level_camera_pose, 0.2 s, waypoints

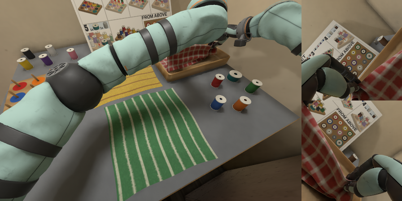R 254 252 471, -13 95 28, -41 -31 86, 0, tips 12 38 104, 19 44 106, 3 42 105. L 86 216 428, -9 92 37, 22 38 -90, 0, tips 11 -37 103, 18 -41 105, 3 -38 105. Base. Head 0 28. Camera 314, 0 80 60, 100 0 0
R564563368487595528459469586000t500500500i500500500m500500500 L521554357491592537522538410000t500500500i500500500m500500500 B500500500 E500500

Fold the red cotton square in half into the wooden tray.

R564562366486595529459468586000t507535476i495470482m501486492 L523552354490591539521540411000t507467478i497525485m502512492
